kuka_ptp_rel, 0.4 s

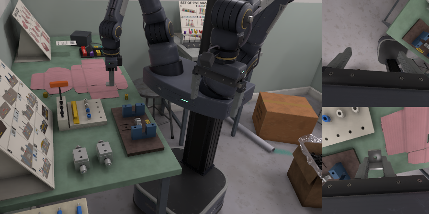R joints -22 21 -28 132 -22 30 54, 323 -230 107, 0 0 -100, -63 -78 0, 29. L joints 4 12 -1 93 -21 74 0, 433 317 287, 0 0 -100, 0 -100 0, 110. Torso joints 537. Base. Camera 994 593 633, -67 -53 -52, -66 75 7

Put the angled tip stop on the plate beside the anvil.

R: PTP_REL {A1 -2.52, A2 2.21, A3 1.45, A4 -1.45, A5 1.19, A6 0.58, A7 2.36}
R: GRIP(0.2)
